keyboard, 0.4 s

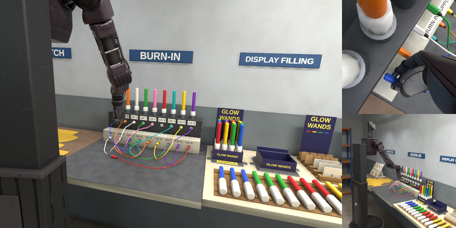R -324 292 1110, -59 73 33, 73 66 -17, 4, tips 12 31 104, 20 49 105, 4 47 105, -8 34 51, -17 33 47. Base. Camera 421, 1 20 98, 100 -5 0

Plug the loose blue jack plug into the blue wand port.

> r4 w11 x4 thumb 2 6 -8 index -1 -4 -3 middle 0 -4 -4 ring 0 1 -3 little 0 1 -2
